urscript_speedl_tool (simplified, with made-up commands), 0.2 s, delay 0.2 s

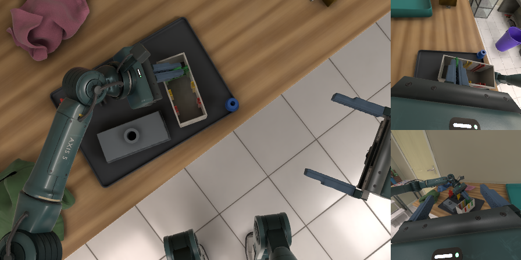R 202 642 28, -93 7 36, 36 -2 93, 110. L -36 871 175, 73 63 26, 34 0 -94, 3. Base. Camera 968, 1 100 6, 100 -1 0

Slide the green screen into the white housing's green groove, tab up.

right: speedl(in_tool([0.000, 0.000, 0.000, 0.00, 0.00, 0.00]), a=5)
right: rq_move(0)
left: speedl(in_tool([-0.004, 0.001, 0.008, 0.00, 0.00, 0.00]), a=5)
left: rq_move(217)
set_base([0.000, 0.000, 0.00])
